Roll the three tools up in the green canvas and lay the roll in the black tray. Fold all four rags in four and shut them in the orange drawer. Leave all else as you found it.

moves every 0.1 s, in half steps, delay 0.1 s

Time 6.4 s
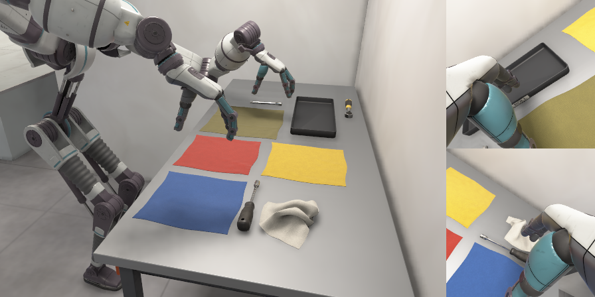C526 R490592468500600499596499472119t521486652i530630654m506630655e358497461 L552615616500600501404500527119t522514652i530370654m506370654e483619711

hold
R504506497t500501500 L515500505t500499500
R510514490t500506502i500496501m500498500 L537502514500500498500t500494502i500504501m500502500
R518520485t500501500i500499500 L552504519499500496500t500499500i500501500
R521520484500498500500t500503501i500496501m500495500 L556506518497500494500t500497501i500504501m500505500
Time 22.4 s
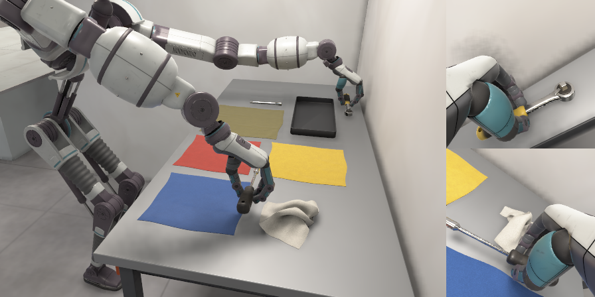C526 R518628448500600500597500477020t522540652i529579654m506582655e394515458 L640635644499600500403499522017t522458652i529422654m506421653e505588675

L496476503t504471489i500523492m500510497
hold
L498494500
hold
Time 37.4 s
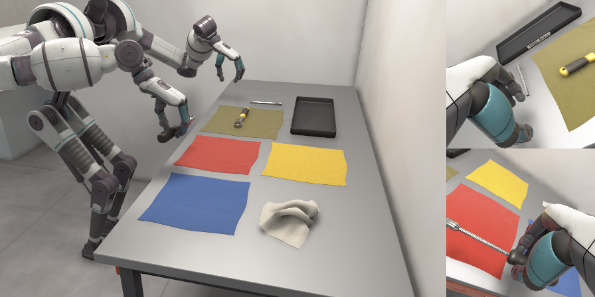C526 R463613516500600500594500466020t522540652i529579654m506582655e327567492 L509616672500600500402500521045t521474653i530409654m506409654e452624770

R522492545502494500500e539540501
R520492541500494500500e537536501
R517492540500494500500e535528502
R517492536500494500500e535524502
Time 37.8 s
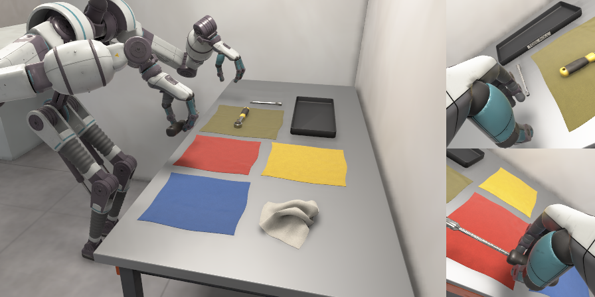C526 R467612525500600500595500470020t522540652i529579654m506582655e335575492 L509616672500600500402500521045t521474653i530409654m506409654e452624770

R516488532500494500500e533518502
R513490528500494500500e527514501
R511490524
R508494521502498500500
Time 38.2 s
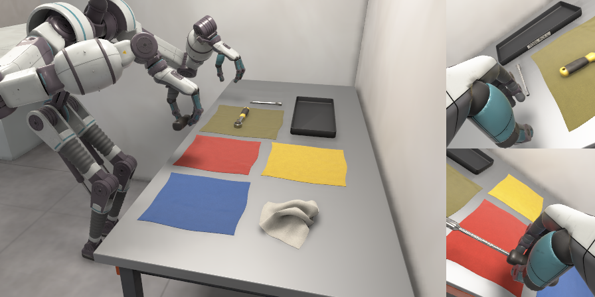C526 R471610532500600500597500474020t522540652i529579654m506582655e342580492 L509616672500600500402500521045t521474653i530409654m506409654e452624770

R507494517502498500500
R504496511500498500500
hold
R500498502
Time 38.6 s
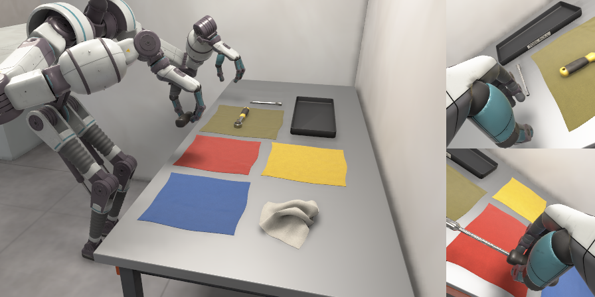C526 R472609535500600500597500476020t522540652i529579654m506582655e345582493 L509616672500600500402500521045t521474653i530409654m506409654e452624770

hold
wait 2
L500502498500502500500
L501504496502506502500
L504510491507512505500
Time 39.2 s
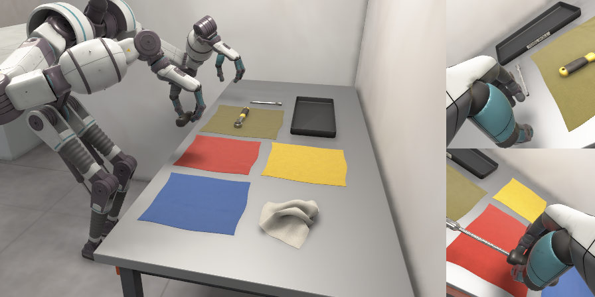C526 R472609535500600500597500476020t522540652i529579654m506582655e345582493 L509617672500600500402500522045t521474653i530409654m506409654e452624770

L507514484510520508500e515484495
L509520480510526510500e517480495
L511522480512534512500e519476494
L510526478513540514500e523474492
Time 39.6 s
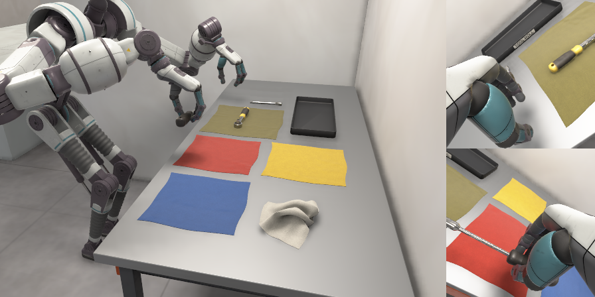C526 R472609535500600500597500476020t522540652i529579654m506582655e345582493 L510620669494600507407492536045t521474653i530409654m506409654e455622768

L514526475513544516500e527468491
L516528475511548518500e528466489
L518526476510552519500e530462488
L520526478507554517500e531458490
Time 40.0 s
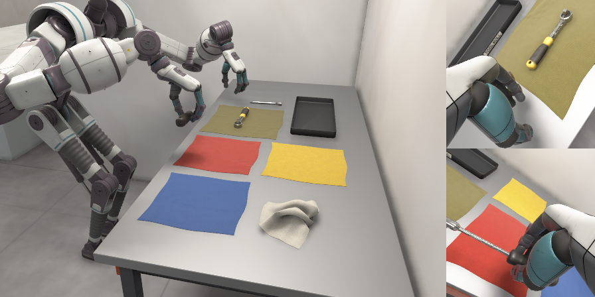C526 R472609535500600500597500476020t522540652i529579654m506582655e345582493 L512626665487597521426477563045t521474653i530409654m506409654e460615766

L525524481505554517500e533454490
L529518482501554516500e532450488
L532514486497554517500e530448488
L537510489493552516500e529444491
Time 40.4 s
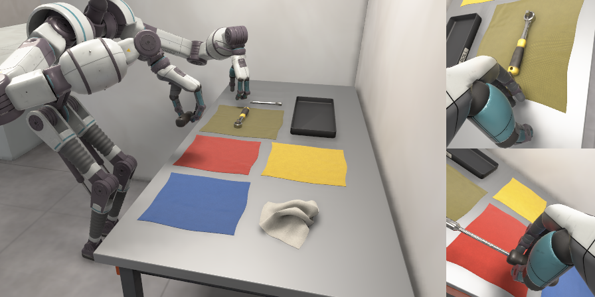C526 R472609535500600500597500476020t522540652i529579654m506582655e345582493 L517630661485594530459467585045t521474653i530409654m506409654e467606763

L544506494488548512500e527444491
L548500497485542509500e525444491
L551494499483538507500e523444492
L555490500480534504500e521444492
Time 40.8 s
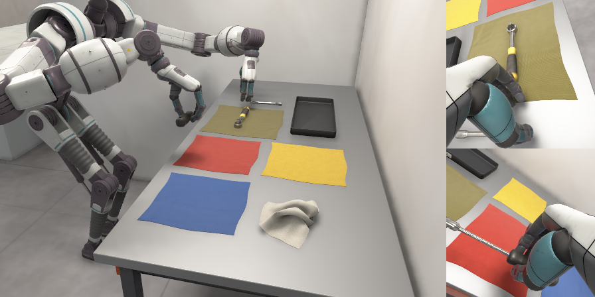C526 R472609535500600500597500476020t522540652i529579654m506582655e345582493 L527631660487595528493471595045t521474653i530409654m506409654e473594761

L558486504480530502500e517446493
L558482508479526498500e515448495
L558480508479522496500e511452496
L557478510480516493500e511456496
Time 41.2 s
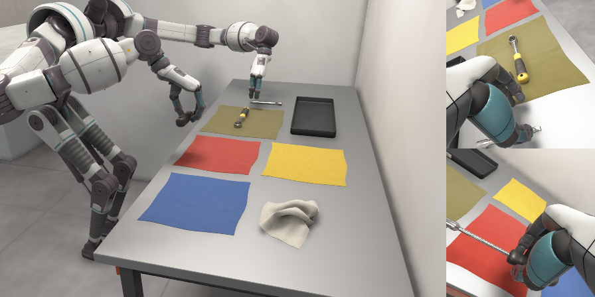C526 R472609535500600500597500476020t522540652i529579654m506582655e345582493 L538628660491598516514485598045t521474653i530409654m506409654e477583759

L553476511482512493500e509458496
L547480510484510493500e506468499
L540480509486508492500e504472499
L532484508490506492500e504476499
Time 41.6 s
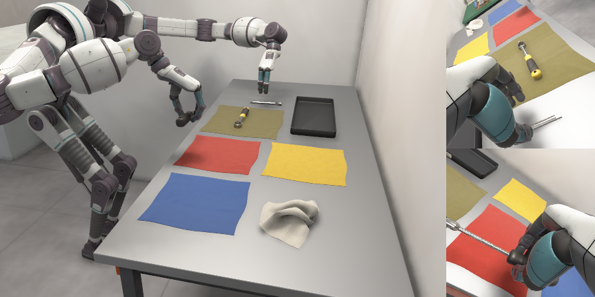C526 R472609535500600500597500476020t522540652i529579654m506582655e345582493 L549624662496600504522497597045t521474653i530409654m506409654e479575758

L523486506493504493500e500482502
R500500500 L513494504
hold
hold
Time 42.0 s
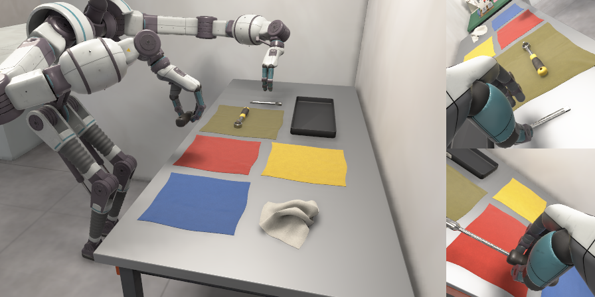C526 R472609535500600500597500476020t522540652i529579654m506582655e345582493 L554622663500600500525500597045t521474653i530409654m506409654e480571758

L500500500
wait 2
Lt500504501i499495502m500504498
Lt500515502i497483502m501520486
Lt500528501i495475501m502533465
Lt500532498i493469497m502528454
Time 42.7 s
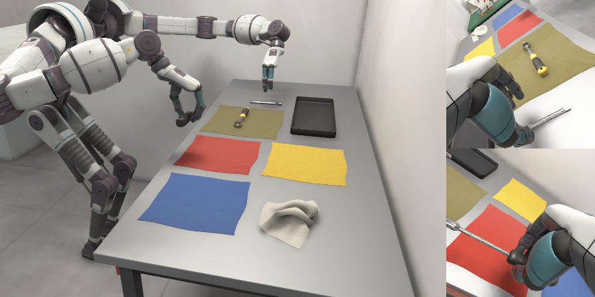C526 R472609535500600500597500476020t522540652i529579654m506582655e345582493 L554622663500600500525500597053t521484655i528397657m506423645e480571758

Lt500524497i495478496m502515461
Lt500513497m501504479
Lm500503491
Lm500500493
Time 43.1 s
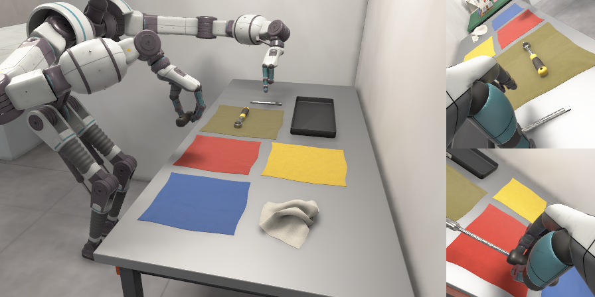C526 R472609535500600500597500476020t522540652i529579654m506582655e345582493 L554622663500600500525500597084t521513652i522371653m508446599e480571758

hold
hold
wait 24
R503500506 Lt500497501i500501500
R519504535 L500502500t500495501i499504501
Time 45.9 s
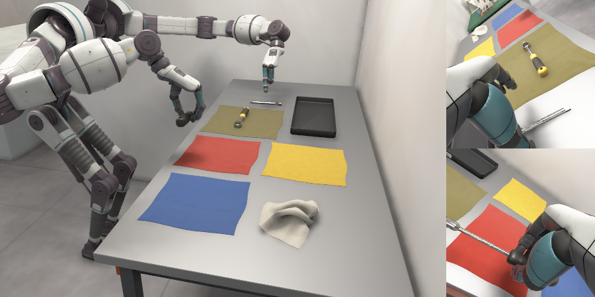C526 R472609535500600500597500476020t522540652i529579654m506582655e345582493 L554622663500600500525500597085t521514652i522371653m508445593e480571758

R535510569 L500506500t500491502
R544514585e591558522 L502508502t500480503i500512503m500500497
R546514585e592552526 L502508502t500497500i500502500m500501500
R543512582e591546530 L500506500t500501500
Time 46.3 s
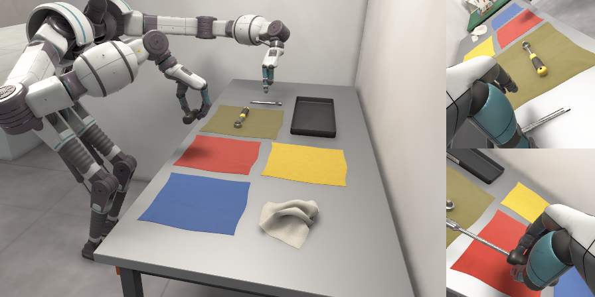C526 R478611547500600500597500476020t522540652i529579654m506582655e358591496 L554622663500600500525500597070t522503654i521380656m508445592e480572758

R539512578 L498506500t500495501i500505501m500500499
R536512575 L498506500t500500499i500494498m500499500
R537514570 L500508500t500500499i500495498
R537516568 L500508500t500502498i500494497
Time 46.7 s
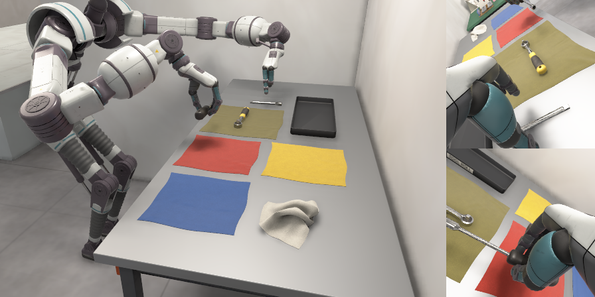C526 R486614563500600500597500475020t522540652i529579654m506582655e376600502 L554624663500600500525500597061t522498655i522387657m508446591e480572758

R535516567500498500500 L500508500t500498500i500497498m500500501
R530516564 L500506500t500496500i500502498
R529514560 L500506500t500495500i500506499
R529514556e551516533 L500506500i500504500
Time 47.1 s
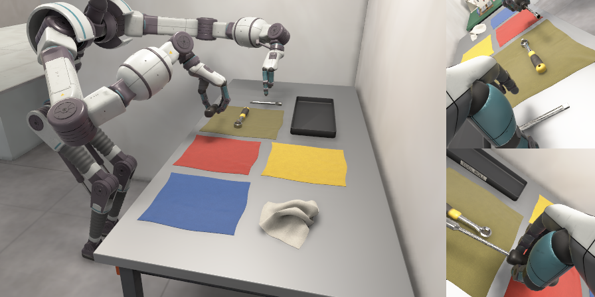C526 R494617577500600500597500476020t522540652i529579654m506582655e389606510 L554625663500600500525500597064t522499653i522384655m508445593e480573758

R526516554e547512532 L500506500t500496500i500505500
R524516551 L500506500t500496500i500505500
R523516547 L500506500t500496500
R522516543 L500506500t500496500i500505500
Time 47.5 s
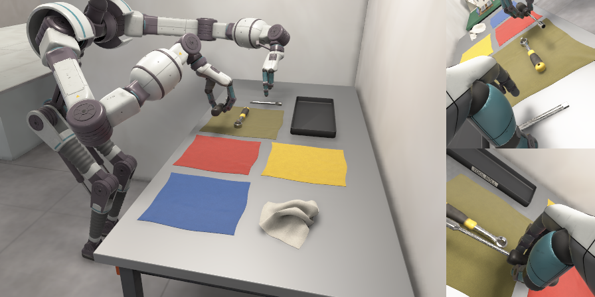C526 R499621588500600500597500476020t522540652i529579654m506582655e399610517 L554627663500600500525500597055t522493653i522391655m508445593e480574757

R519516539 L500506500t500496499i500505497
R517516538 L500506500t500496498i500505496
R516516534 L498506500t500495495i500504493
R514518530 L498506500t500495492i500503494
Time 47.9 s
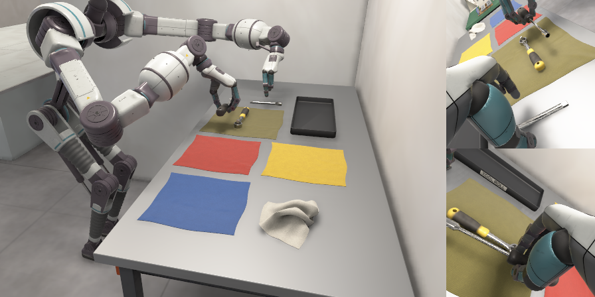C526 R504624597500600500597500476020t522540652i529579654m506582655e406613523 L554628663500600500525500597046t522488652i522398652m508445593e479575757

R513520528 L500506500t500493500i500505500m500500499
R513520528 L500506500t501486501i502515497m500500496
R513520526e515506516 L500508500t501499497i501502495m501500500
R511520524 L500508500t501500489i501498492m500500502
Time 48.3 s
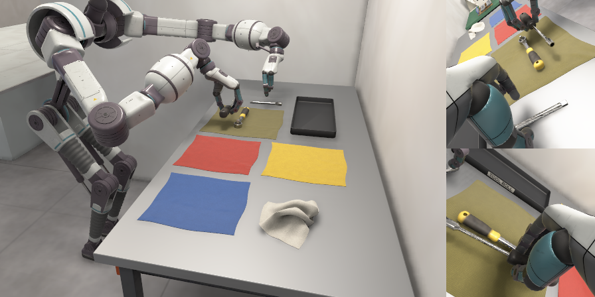C526 R506628603500600500597500476020t522540652i529579654m506582655e409616528 L554629663500600500525500597033t522479650i523406648m508445591e479575757

R508520519 L500508500t500504490i500495492
R505518515 L500506500t500500492i501501493
R504516509 L500506500t501497493i501504495
R503516506 L500506500t501496495i501504498
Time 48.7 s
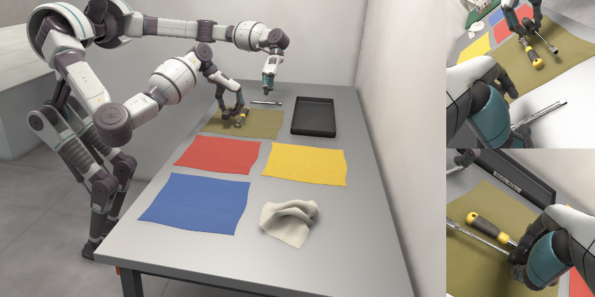C526 R508632607500600500597500476020t522540652i529579654m506582655e411617531 L554631663500600500525500597032t523478638i524406637m508445593e479576757

R502516502 L500506500i501504500
R500514500 L500506500t500498499i500504500
R500512498 L500506500t500498500i500505500
R500512498 L500508500t500498500
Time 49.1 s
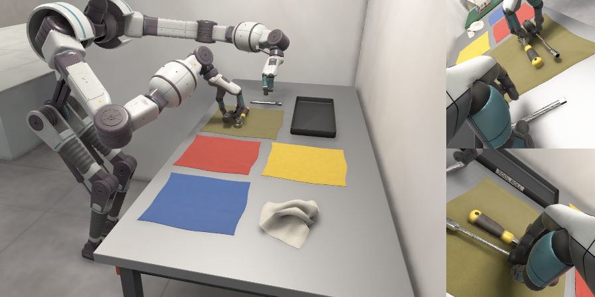C526 R509636608500600500597500476020t522540652i529579654m506582655e411619531 L554632663500600500525500597025t524474633i525412635m508445593e479577757

R500512500 L500506498t500495500i500504500
R500510500 L500506498t500495500i500504500e498496502
R500508500 L500506500t500496500
R500504500 Lt500497500
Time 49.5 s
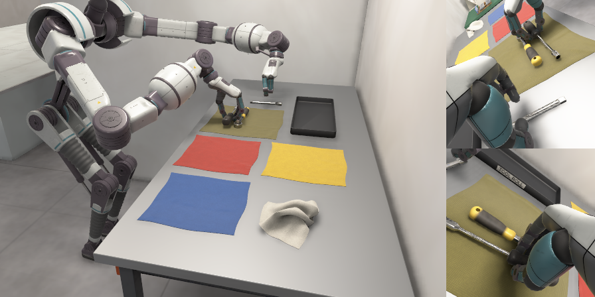C526 R509638607500600500597500476020t522540652i529579654m506582655e410620531 L554634662500600500525500597018t524470633i526417635m508445593e479577757

Lt500497500
Lt500500499i500502499m500500499
Lt500497498i501505498m500500497
Lt500499500i500499500m500501500
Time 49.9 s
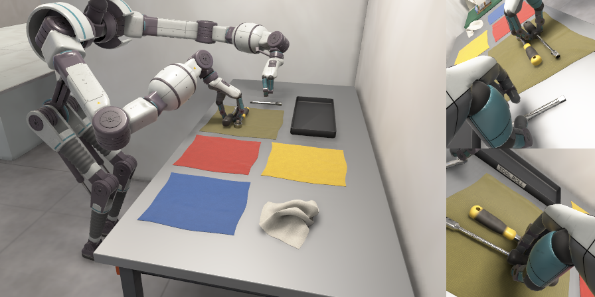C526 R509639607500600500597500476020t522540652i529579654m506582655e410620531 L554634663500600500525500597014t524466633i526419635m508445593e479577757

Lt500498500i500501500m500501500
Lt500500501i500497501m500500502
hold
L500502500
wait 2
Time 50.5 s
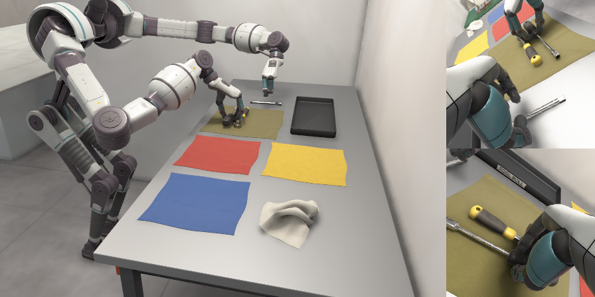C526 R509639607500600500597500476020t522540652i529579654m506582655e410620531 L554634663500600500525500597012t524465633i526418635m508446593e479577757

hold
L502510500
Rt504529490i501480493 L502520498
Rt503522493i501484495m500490496 L502526498
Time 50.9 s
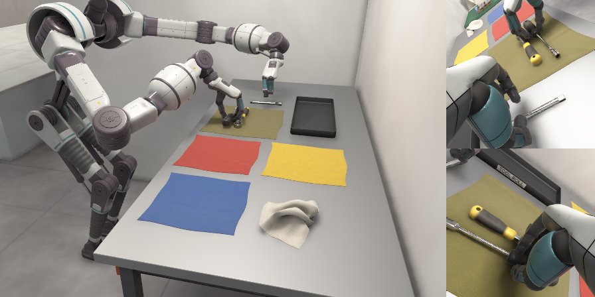C526 R509639607500600500597500476020t522540652i529579654m506582655e410620531 L554636663500600500525500597013t524465633i526418635m508446593e479577757

Rt502514496i500490497m500493498 L504522497
R500498500t500505498i499497499m500498499 L504520499
R500496500t499501500i499500500m501500500 L502520498
R500488500t499500500i499501500m500501500 L502518500
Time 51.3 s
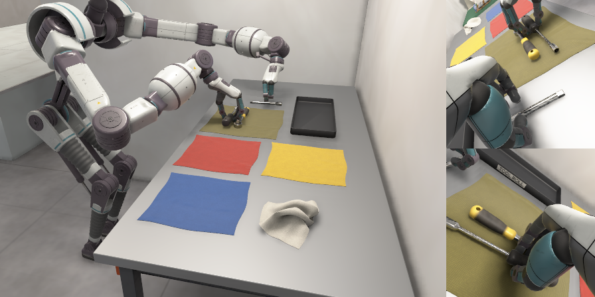C526 R509639607500600500597500476022t522538652i529580654m505582655e410620531 L555640662500600500525500597013t524465633i526418635m508446593e479580756

R498480500 L502516500
R498470498t500501500i500501500m500501500 L502512500
R498466498t500500499i500501500m500501500 L500510498
R498466498t500497499i500504500m500504500e511480496 L498510500
